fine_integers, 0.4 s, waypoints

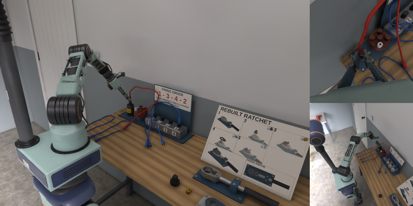R 663 343 141, 50 -28 -82, -48 -88 1, 14. Base. Camera -338 -742 737, 70 59 -40, 65 -76 1
66276,34283,14096,27671,-6967,8633,1410,0,0,0

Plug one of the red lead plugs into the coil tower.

66186,34326,14196,27659,-6978,8636,2940,-22,-10,1
